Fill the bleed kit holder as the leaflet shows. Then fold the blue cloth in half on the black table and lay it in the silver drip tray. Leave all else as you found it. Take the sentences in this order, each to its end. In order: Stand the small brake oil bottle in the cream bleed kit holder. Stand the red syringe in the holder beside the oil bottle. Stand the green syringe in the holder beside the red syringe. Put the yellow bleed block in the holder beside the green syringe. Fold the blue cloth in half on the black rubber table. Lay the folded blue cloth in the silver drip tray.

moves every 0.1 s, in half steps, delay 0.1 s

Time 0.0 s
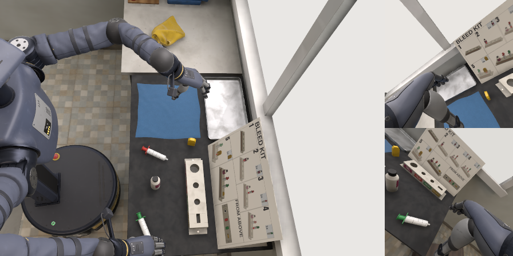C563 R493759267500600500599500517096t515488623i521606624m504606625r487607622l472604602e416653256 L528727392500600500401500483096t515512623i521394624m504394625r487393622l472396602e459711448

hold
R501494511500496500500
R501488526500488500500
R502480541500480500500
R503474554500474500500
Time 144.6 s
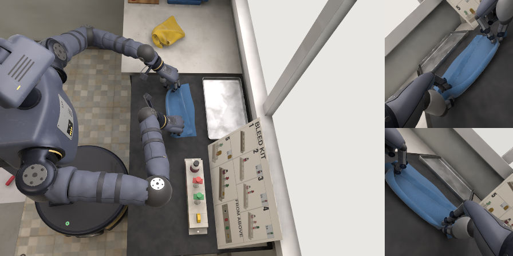C563 R516788387505600501596495527000t516538626i525549625m508550627r490543556l478542551e502721302 L510790442505600499403505522001t517458620i523442624m506443622r490459557l478459552e415761485

Lt500496499i500505499m500503500r500499499
Lt500495499m499504499
Li500506499
Lm500504499
L498504501t499494498i499507499m500504499r499499500
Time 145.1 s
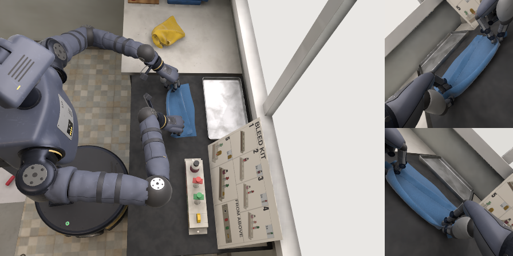C563 R516788387505600501596495527000t516538626i525549625m508550627r490543556l478542551e502721302 L510790442505600499403506522000t517457621i524443625m506445623r490457556l478459551e415761485

Lt499493498i499507498m500504499
R500496500 L498502501m500505499
R503490501 L500494500t499492497i499507497m500505498
R507478501 L504476500500500500500t499491497i498508498
R513464500 L510458502
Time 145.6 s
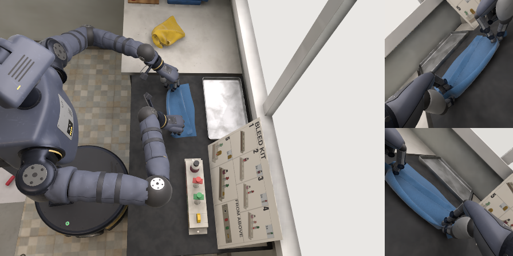C563 R517787387505600501596495527000t516538626i525549625m508550627r490543556l478542551e502720302 L510789442505600499403505522000t517458622i524444625m506446624r489457556l478459551e415761486

R516454501499500498500 L512444501501500497500
R516452501 L513442500t500490496i499508497m499505498
R512462501501500497500 L512454501
R509474500 L507468501
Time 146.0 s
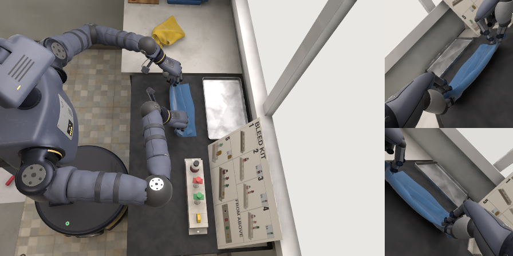C563 R520777388506600501596494527000t516538626i525549625m508550627r490543556l478542551e502716301 L513778442506600499403507522000t517458622i523444625m506447623r489457556l478459551e420758486

R504486500 L503482501499500498500
R503494501 L500492500
hold
R500498500
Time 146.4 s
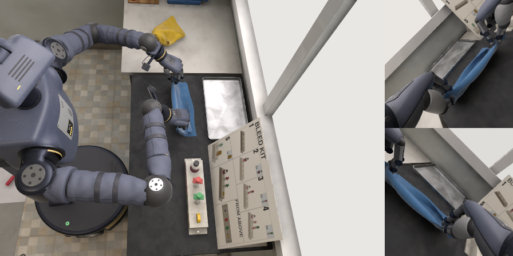C563 R521774388507600502596493527000t516538626i525549625m508550627r490543556l478542551e502714300 L513774442507600499403507522000t517458622i524444625m505448623r489457556l478459551e422757486

hold
hold
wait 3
R512482501499500498500e499482503 L512480501501502497500
R523460502500502496500 L525458501
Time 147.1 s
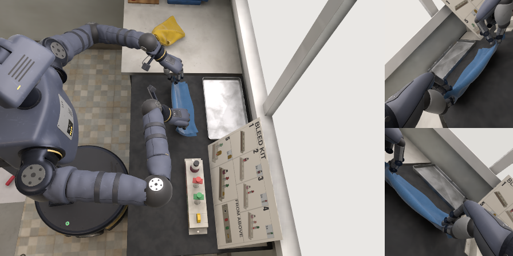C563 R521774388507600501596493527000t516538626i525549625m508550627r490543556l478542551e502714300 L514774442507600499403507522000t517458622i524444625m505448623r489457556l478459551e422757486

R532444502501502493500 L535444503502500495500
R539436504501502493500 L544436504501500493500
R546434505501502493500 L551434505500502491500
R552440506502500490500e496468502 L555440505501502488500
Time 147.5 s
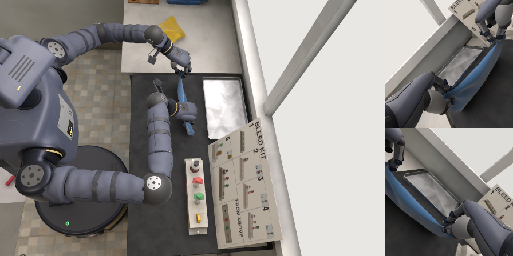C563 R531759389513599502596487525000t516538626i525549625m508550627r490543556l478542551e501706300 L524759443513599499404512524000t517458622i524444625m505448623r489457556l478459551e434753484

R558450506501502488500 L563450506503502488500
R565460507502502486500 L568460508502502486500
R572472508502502486500 L575474509502502486500
R577482508501502484500 L579484509502502486500
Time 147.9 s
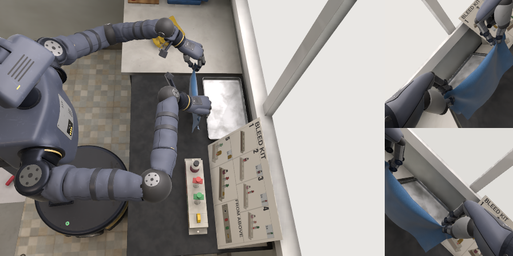C563 R544751390521598503595479524000t516538626i525549625m508550627r490543556l478542551e501703302 L537751445521598500405520525000t517458622i524444625m505448623r489457556l478459551e442751480

R579490507501504484500e500502520 L579490509502504486500
R579492507503504483500e500504520 L579492509501504484500
R578492510503502483500e501512521 L579492509501502484500
R577496508503502483500e502514528 L579494509503502483500
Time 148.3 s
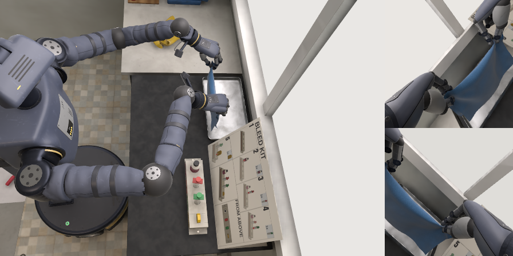C563 R564748392534594503592467522000t516538626i525549625m508550627r490543556l478542551e501704307 L558748447532595500409531528000t517458622i524444625m505448623r489457556l478459551e454748472

R579502507501502484500e501518530 L581500508503502483500
R579508507501502484500e500522533 L581504508500500482500
R577512508503500483500e501528535 L579510509500500482500
R576518506503500483500e499530540 L577516508502500481500
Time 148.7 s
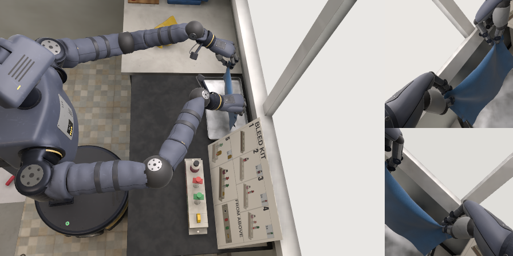C563 R580749393543590503588457520000t516538626i525549625m508550627r490543556l478542551e501707313 L574748448542591500413540529000t517458622i524444625m505448623r489457556l478459551e460746466

R571526506503500483500 L576522506502500481500
R565538502501500484500 L571532506503498483500t499489496i498509497m500502499
R558566501 L564566509501498493500
R539598497 L545600507t497486495i498509497
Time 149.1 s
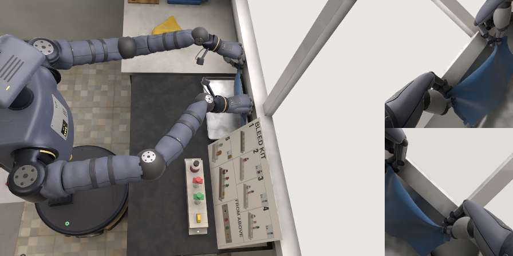C563 R587750395557582506580443520000t517535627i524547625m507543625r490543556l478542551e500716321 L584748448558581502422555531000t520460623i523445625m505462618r489457556l478459551e466747458

R514616493497502521500 L519624507498498523500m501491504
R490600489497502530500e504514480 L495618503497498535500t497486495
R462574494498500532500e505498482 L471592498496498539500t497486495m501492503
R434546496498500529500 L438550496498500534500
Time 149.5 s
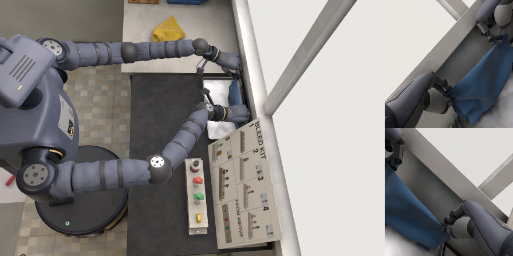C563 R587770393545589504587455520000t517537627i525548625m507546625r490543556l478542551e501721319 L584769448547588501416545530000t520458623i523444626m505458620r489457556l478459551e463753459

R422534495497500526500 L420534498498500528500
R426542498496500524500t499523492i497493497m498494496 L423542497497500526500m500497502
R446546499499500521500t499522493i497494498m498495497 L444548498498500523500
R465552497499500521500t499520494 L463554496499500521500
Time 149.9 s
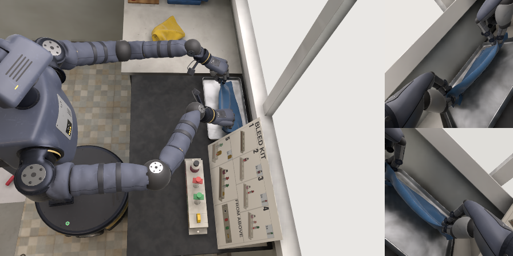C563 R570779393529596502594472520000t517537627i524548625m507546625r490543556l478542551e502722315 L567778448529596500408528529000t520458623i523444626m505456620r489457556l478459551e457757464

R477544493499500516500t499516495i498496498m499497498 L475544494499500516500
R480526496500500509500l500500501 L480528496500500509500
R486512498 L487512500500500504500
Ri498494498r500500501 L494508501
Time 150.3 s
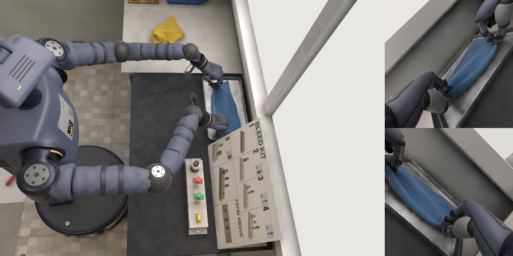C563 R565787392519598502596481520000t517538626i524550625m506547625r490543556l478542551e501725313 L562787447519598500406519529000t520458623i523444626m505456620r489457556l478459551e453759465

R502504499
hold
hold
hold
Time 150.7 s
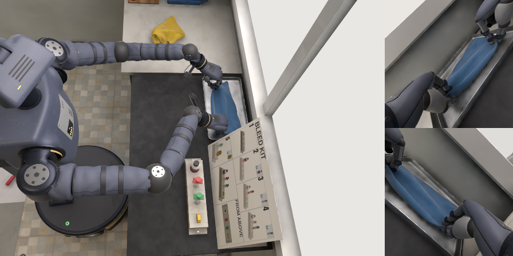C563 R565788392519598502596481520000t517538626i524550626m506547625r490543557l478542551e501726313 L561788447519598500406518529000t520458623i523444626m505456620r489457556l478459551e453760465

hold
hold
R503500501 L502500499
R503498501t499506498i500502500m500504500r500499502l501499502 L502498499t496496498i500503499m501490504r500501502l500501501
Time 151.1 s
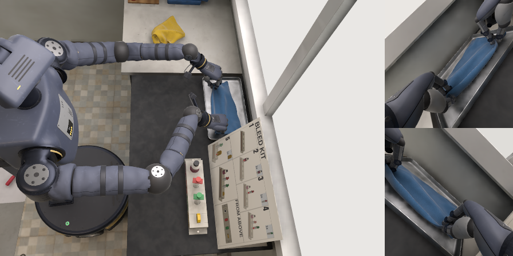C563 R565788392519598502596481520000t517538626i524550626m506547625r490543557l478542551e501726313 L561788447519598500406518529000t520458623i523444626m505456620r489457556l478459551e453760465

R503498501t498491499i501515502m501519501r500499504l501499503 L504498500t495512501i501490500m501478505r500501503l501501503
R504498500t498480498i501525500m500528501r500498505l500499505 L504500500t495524501i500480500m501470505r500502508l501502507
R504500500t498477499i500524500m500522500r500498507l500499503 L504500500t496526501m500474502
R503496501t500485499i499515498m500514499e501490506 L504494500t499517500i500487499m500486500
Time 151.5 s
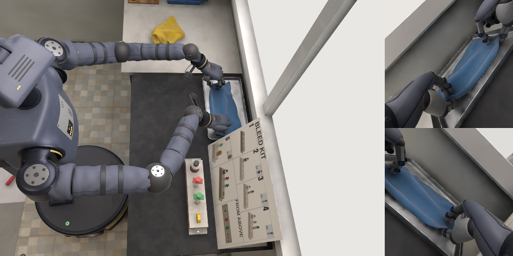C563 R566788392519598502596481520026t515527625i525567627m507568626r490541561l478541555e501726314 L562787447519598500406518529026t515472624i524431626m506432625r490459562l479460556e453759465

R498478501r500499503l500500502 L499478498t500506500m500495500r500501503l500500502
R495458498t500498500m500503500r500500502 L493458499i500498500r500500502l500500502
R491438495r500500501 L490436502r500500501
R485424492l501499502 L485422505
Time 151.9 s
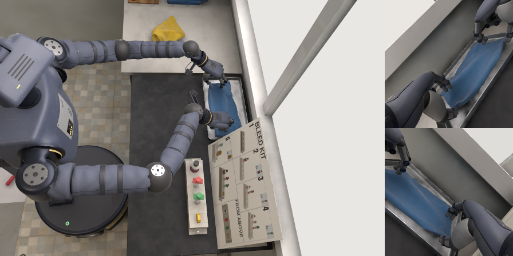C563 R565779392519598502596481520045t515516625i524577625m506577625r490540566l478540558e502720312 L561779447519598500406518529045t515483624i524423625m506423625r490459566l478461560e454756466

R465428486 L464428508
R446436479 L443436511
R435444475e498456454 L430444516
R430448473e496456460 L425448515
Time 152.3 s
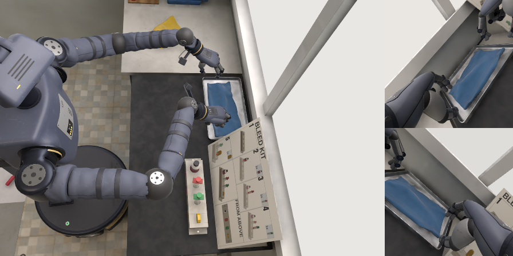C563 R557766389519598502596481520046t515516625i524577625m506577625r490540566l479539559e502714306 L553766449519598500406518529045t515483624i524423626m506423625r490459566l478461560e451754471

R430452473e495462461 L425454515e451488545
R433456474e493468466 L429456514e452482543
R440460475e493472472 L437462512
R449466480499500503500 L445468510
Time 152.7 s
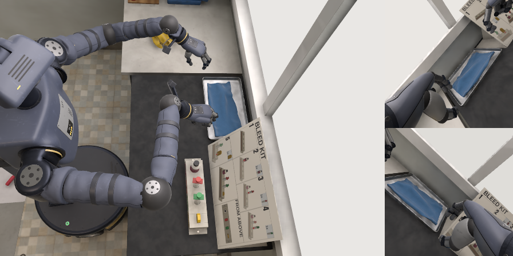C563 R542756383520598502596480520046t515516625i524577625m506577625r490540566l479539559e501706297 L537755453519598500406519529045t515483624i524423626m506423625r490459566l478461560e440751481

R460474486 L458474509
R471482490 L470480507
R484490494 L486490502
L496496500
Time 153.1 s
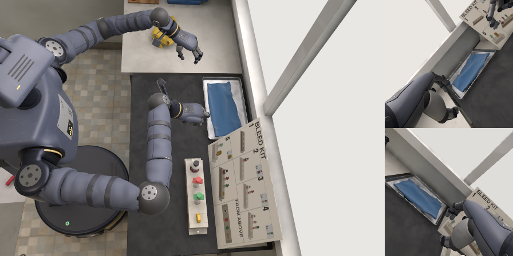C563 R534750380519598502596481520046t515516625i524577625m506577625r490540566l479539559e500702293 L528750455519598500406518529045t515483624i524423626m506423625r490459566l478461560e434749486

L500500500
hold
R503502501t500505500i500496500m500496500 L504502498t500496500i500505500m500504500
R519514507499498503500t500506500m500495500 L519514493499500503500t500495500m500505500
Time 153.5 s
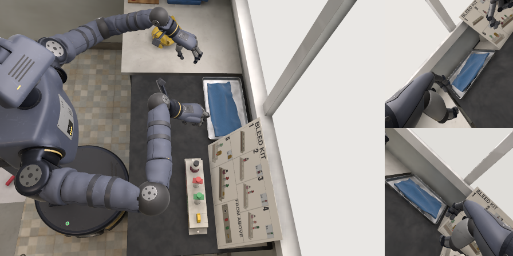C563 R534750380519598502596481520046t515516625i524577625m506577625r490540566l479539559e500702293 L528750455519598500406518529045t515483624i524423626m506423625r490459566l478461560e433749486

R538528515498496505500i500496500m500495500 L539528488499502507500i500506500m500505500
R558542524500496509500t500505500i500496500m500495500 L560540482500502509500t500496500i500504500m500505500
R569550529500496509500t500501499i500501500m500499500e507526534 L573548476500500509500t500499500i500502500m500501500
R574554529500494509500t500506499i499498500m500498499r500500499e507528543 L577554475500500509500t500493499i500504499m500503499r500500499l501500499
